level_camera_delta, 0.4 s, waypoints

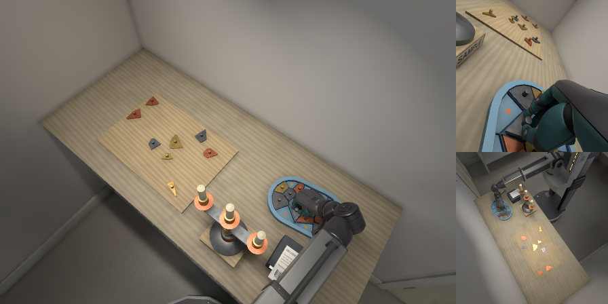R 255 925 286, -5 100 0, -55 -3 84, 5, tips 15 38 121, 24 62 123, 7 54 122, -8 30 72, -17 32 65. Base. Camera 971, 1 87 49, 100 -1 0

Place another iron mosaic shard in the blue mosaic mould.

R501510501500499501497t500502499i500498500m500499500r500500499l501500501 B500499500
